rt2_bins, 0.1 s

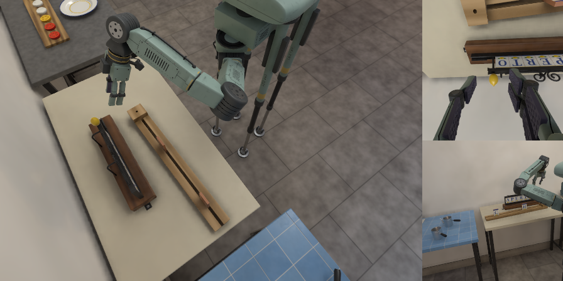R 710 -146 250, 48 -14 -87, 29 96 0, 54. Base. Camera 839 435 864, -33 -30 -90, -67 74 0

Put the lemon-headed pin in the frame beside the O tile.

1 128 128 128 128 128 128 140 128 128 128
